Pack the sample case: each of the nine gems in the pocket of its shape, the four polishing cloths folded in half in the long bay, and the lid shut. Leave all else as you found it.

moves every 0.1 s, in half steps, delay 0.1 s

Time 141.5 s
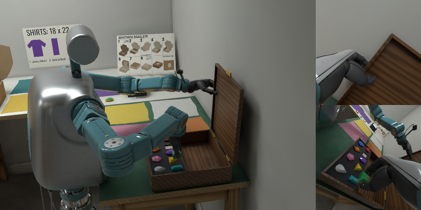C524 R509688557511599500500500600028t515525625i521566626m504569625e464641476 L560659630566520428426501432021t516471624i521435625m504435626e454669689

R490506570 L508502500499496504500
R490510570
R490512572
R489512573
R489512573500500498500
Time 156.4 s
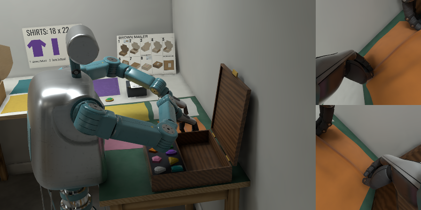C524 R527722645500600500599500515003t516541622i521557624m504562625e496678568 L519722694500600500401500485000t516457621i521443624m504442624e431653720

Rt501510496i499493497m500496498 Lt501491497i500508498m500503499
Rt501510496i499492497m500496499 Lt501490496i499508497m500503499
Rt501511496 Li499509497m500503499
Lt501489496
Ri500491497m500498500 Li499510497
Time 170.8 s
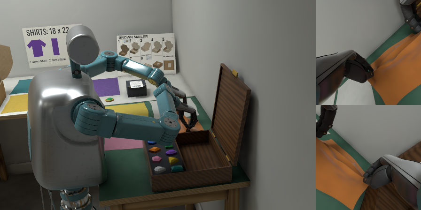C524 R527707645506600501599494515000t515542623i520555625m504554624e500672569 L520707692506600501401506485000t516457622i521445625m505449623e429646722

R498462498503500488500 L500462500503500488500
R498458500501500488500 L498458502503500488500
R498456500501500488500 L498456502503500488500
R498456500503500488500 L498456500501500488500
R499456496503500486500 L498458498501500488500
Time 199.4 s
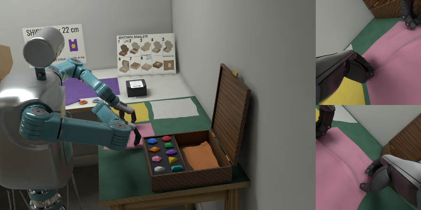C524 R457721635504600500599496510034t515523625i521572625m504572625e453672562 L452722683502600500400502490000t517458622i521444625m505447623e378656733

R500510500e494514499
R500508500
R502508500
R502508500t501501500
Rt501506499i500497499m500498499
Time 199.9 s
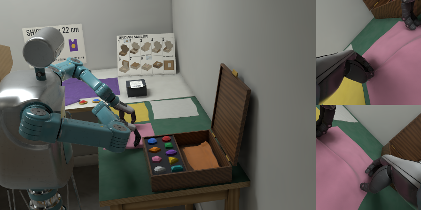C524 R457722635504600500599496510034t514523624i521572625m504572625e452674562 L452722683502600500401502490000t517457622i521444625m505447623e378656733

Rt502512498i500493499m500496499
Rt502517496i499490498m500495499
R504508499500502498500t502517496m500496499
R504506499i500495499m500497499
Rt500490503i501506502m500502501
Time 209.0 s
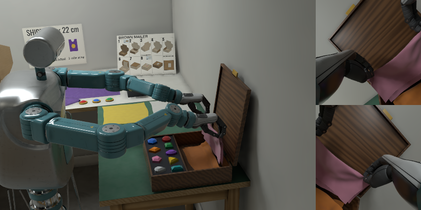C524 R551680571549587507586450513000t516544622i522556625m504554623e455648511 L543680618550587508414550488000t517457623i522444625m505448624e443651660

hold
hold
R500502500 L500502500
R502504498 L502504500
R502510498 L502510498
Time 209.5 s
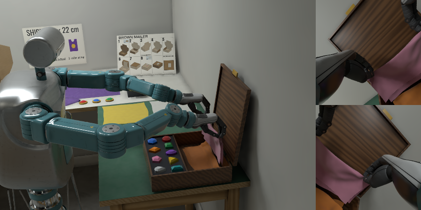C524 R551680570549587507586450513000t516544622i522556625m504554623e455648511 L543680618550587508414550488000t517457623i522444625m505448624e443651660

R502514498 L503514497
R505520497 L505520497
R505522497 L505522497
R502522498 L502524498
R502522500 L500524498
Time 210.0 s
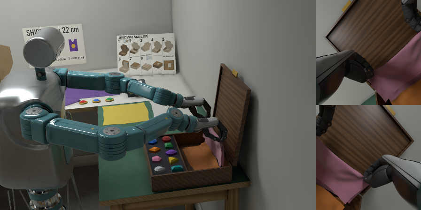C524 R552685570549587507586450513000t516544622i522556625m504554623e455650511 L544685618549587508414550488000t517457623i522444625m505448624e443653658

R500522500500500502500 L500522500500500502500
R498520500 L498520500499498504500
R494518499499500504500 L494518499499498506500
R490518498498500508500 L490518498499500506500
R486518497498500510500 L486516499498502508500
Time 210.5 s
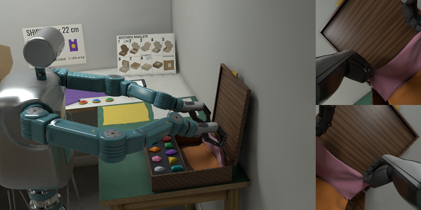C524 R551691570546589507588454513000t516544622i522556625m504554623e455652512 L543690617546588507413547487000t517457623i522444625m505448624e442656657

R482516498500500510500e499490494 L482516498498500510500
R478514497499500512500 L480514497497500512500
R477512495499500514500 L478512497499500514500
R476510497497500514500 L476510497499500514500
R476508497497500512500 L477508495499500514500
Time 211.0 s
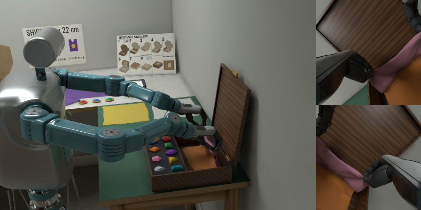C524 R545695569536593506592463514000t516544622i522556625m504554623e455650510 L538694617537593506408537486000t517457623i522444625m505448624e442657660

R476508497497500512500 L476510497497500514500
R477510495499500514500 L476512497497500514500e500494510
R474514496499500514500 L474514496497500514500
R474514496497500514500 L474514496499500514500
R474518496496500516500 L474516496499500514500
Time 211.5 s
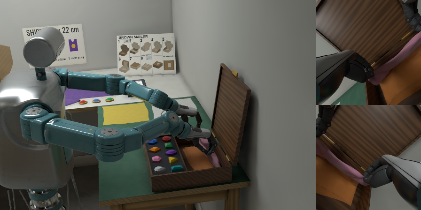C524 R539697568526596504595473514000t516545622i522556625m504554623e454649508 L531697616526596504405527486000t517457623i522444625m505448624e442656662

R476518497498500516500 L476518497499500514500
R476520497499500514500 L476520497497500514500
R476522497497500514500 L476522497497500514500
R479524495497500514500 L478522497499500514500
R480524497497500514500 L481524496499500514500
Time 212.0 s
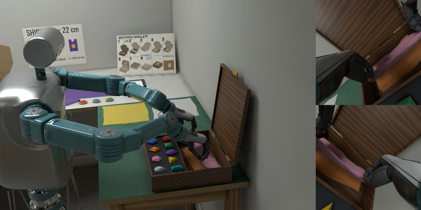C524 R532703567514599502598486514000t516545622i522556625m504554623e453649507 L524702615514599502402514486000t517457623i522444625m505448623e442658663

R484522496499500512500 L484524496497500512500
R486522499500500510500 L486522499497500512500
R488520497498500510500 L488522499498500510500
R488520497498500510500 L488520497498500508500
R492518498498500508500e500498502 L492516498501500506500
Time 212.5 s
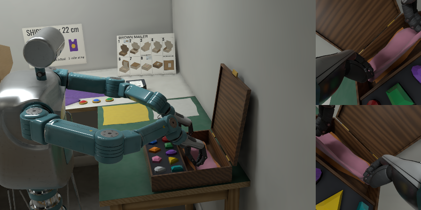C524 R527708566504600500599496515000t516545622i522556625m504554623e453650507 L520708614504600500401504485000t517457623i522444625m505448623e441660662

R494514499e502496502 L494512499501500506500
R498508502499500504500 L496510499
R498506502 L498508500500500502500
hold
hold
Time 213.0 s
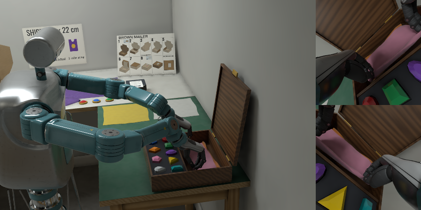C524 R526711566500600500599500515000t516545622i522556625m504554623e454650508 L519711614500600501401501485000t517457623i522444625m505448623e441661661

hold
hold
R498500500500500502500 L498498500499500504500e502490500
R496498499501500506500 L496498499499500506500e504484499
R496498499500500508500 L496496499498500508500e503484497
R498498500499500506500 L498498500498500508500e501488494
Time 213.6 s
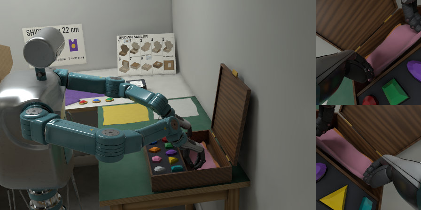C524 R525711566497600500599503515000t516545622i522556625m504554623e454650508 L518711614498600500401498485000t517457623i522444625m505448623e442660661

R502498500t501507498i499492497m500499500 Lt500490497i499509497m500501500e501492494
R504498501500500502500t500497501i499499499m500503501 L504500501t499500500i499502499m500496501
R506500501t500490502i499503500m500505501 L506498501t498508501i500497500m500493502
R506500499t500489502i499503500m500505501 L508498502t498508501
R506500499t500487502i500507501m500506501 L506500501t499512501i500493500m500492501
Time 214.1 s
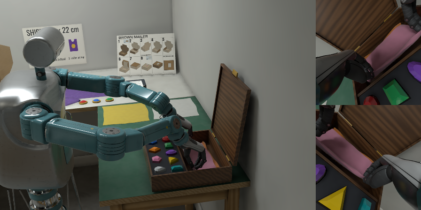C524 R526711566494600499599506515006t515538624i521558625m504559625e455650510 L519711614495600499401495485005t515463624i521443625m505442625e442658659

R506500501t500494501i500504501m500503501 L506500499t500505501i500497501m500497501
R506500501t500494500i500506500m500505500 L506500501t500507500i500494500m500494500
R506500501t500498500i500502500m500502500 L506498501t500502500i500497500m500498500
R504496501t500496500i500504500m500504500 L504496501t500504500i500495500m500496500
R502492500t500498500i500502500 L504492501t500502500i500498500
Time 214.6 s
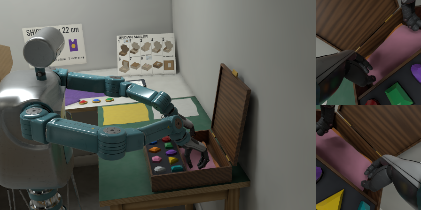C524 R528711566494600499599506515019t515530624i521564625m504564625e455650511 L520710614495600499401495485019t515470624i521436625m504436625e442657658

R502484500t500496500i500504500m500504500 L504486501t500504500i500496500m500496500
R504478501t500498500i500502500m500502500 L504478501t500502500i500498500
R506468501t500495500i500505500m500505500 L504468501t500506500i500495500m500495499e504476501
R508462502t500497500i500502500m500502500 L506460501t500503500i500498500m500498500e506464499
R506452499t500494500i500505500m500505500 L506452501t500506500i500495500m500495500
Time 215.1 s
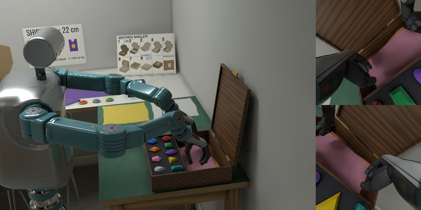C524 R529705566494600499599506515029t515525624i521569625m504569625e455648511 L521705614495600499401495485029t515475624i521431625m504431625e442655658

R504452501 L504452499
R502468498 L502468498
R502488500 L502488500
hold
hold
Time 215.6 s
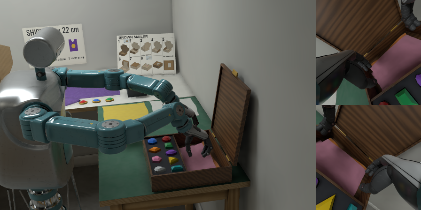C524 R530697566494600499599506515038t515520624i521573625m504573625e456644512 L522697614495600499401495485038t515480624i521427625m504427625e443649657

hold
R492500506 L492500506
R482498514500502498500t500504500i500497500m500497500 L484500515t500497500i500502500m500503500
R465496529i500498500m500499500 L470498532500502498500m500501500
R449496542500504498500t501510498i500494499m500497499 L457496543500504498500t501490499i500505499m500503499
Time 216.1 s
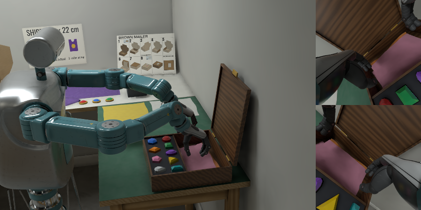C524 R527697568495600500599505514035t515522624i521572625m504572625e455644511 L520697616495600499401495486035t515479624i521428625m504428625e443649661

R436496553500506498500t500502500i500499500m500499500e501488504 L446496555500506498500t500499500i500501500m500501500
R426494561498506498500t501506499i500496499m500497499 L439496562500506498500t501494499i500504499m500503499
R424494565498504498500t500497501i500501500m500499500 L434496563498506498500t500503501i500499501m500501501
R424496565500506498500t500497501 L434496563498506498500e463498596
R426496561500506498500i500502501m500501501 L436496563500506498500
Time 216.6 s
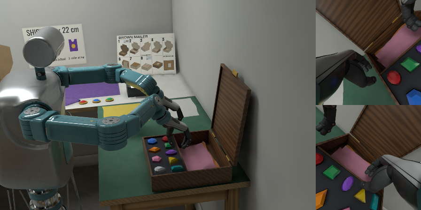C524 R510696583498600499599502510027t516527624i521568625m504569625e456642513 L505696631499600499400499491028t515474624i521431625m504431625e438651686

R427496559500506498500e512492538 L439496562500506498500
R429500558500504498500e511492540 L439500558
R434502557500504498500 L444504557500504500500
R436506553500504498500 L447506553502506500500
R439506552500506498500 L449506552500506498500
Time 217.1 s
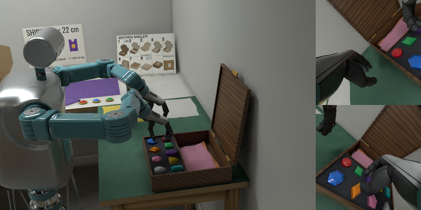C524 R491695599501600500600499505031t515524625i521570626m504570625e459641523 L490696647501600500400501495031t515476625i521430626m504430626e426651707

R439506550 L447506551500504498500
R439506550498504498500 L447506551500504498500
R439508550498504498500e504502564 L450506550500504498500
R439508550500504498500e501502568 L450508550500504498500
R445506545500504498500e498504563 L453508545500504500500
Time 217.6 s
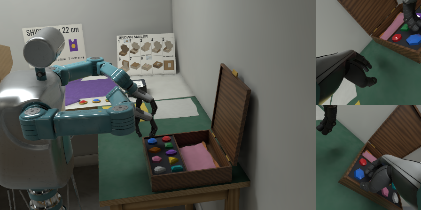C524 R476697612503600500600497501031t515524625i521570626m504570625e461643538 L476697660504600500400504499031t515476625i521430626m504430626e411652721

R452506538500504498500e495506556 L460506540500504500500
R467504527 L473502529
R479502518500502500500 L484502517500502500500
L492502506
R498500502
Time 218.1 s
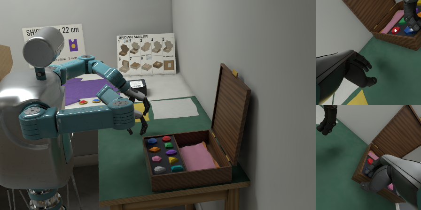C524 R466698620504600500600496498031t515524625i521570626m504570625e461644551 L468698668504600500400504502031t515476625i521430626m504430626e398651728

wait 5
R502500500
hold
hold
hold
B501503501
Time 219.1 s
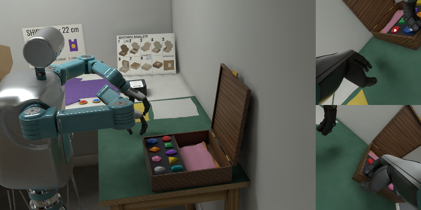C524 R466698620504600500600496498031t515524625i521570626m504570625e461644551 L468698668504600500400504502031t515476625i521430626m504430626e398651728

B502511504
B502524509
B503536513
B504547517
B505554520
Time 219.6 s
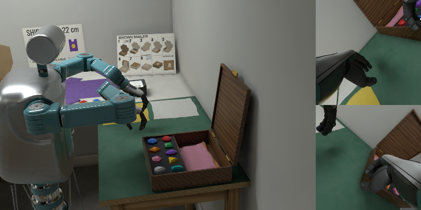C524 R465698639504600500600496502031t515524625i521570626m504570625e461644569 L465698687504600500400504498031t515476625i521430626m504430626e392651745

B505560522
B505563523
B505563523
B505560522
B505555520
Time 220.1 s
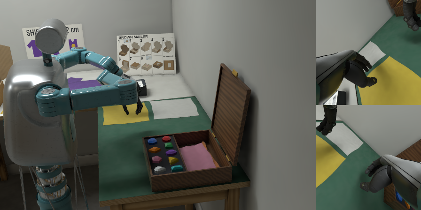C524 R458698678504600500599496509031t515524625i521570626m504570625e461644604 L455698726504600500401504491031t515476625i521430626m504430626e380651774

B504548518
B503539514
B503527510
B502515506
hold
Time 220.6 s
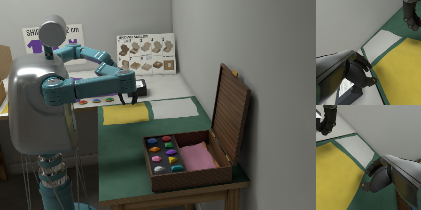C524 R452698706504600500599496515031t515524625i521570626m504570625e458644636 L446698754504600500401504485031t515476625i521430626m504430626e366651800

hold
hold
hold
hold
hold
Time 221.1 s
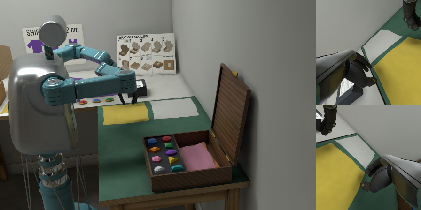C524 R452698705504600501599496515031t515524625i521570626m504570625e458644636 L446698753504600501401504485031t515476625i521430626m504430626e366651800

hold
R500504500 L500504500
R498510500 L498510500
R497520497 L497522497
R495530497 L495530495
R495538495 L493536494
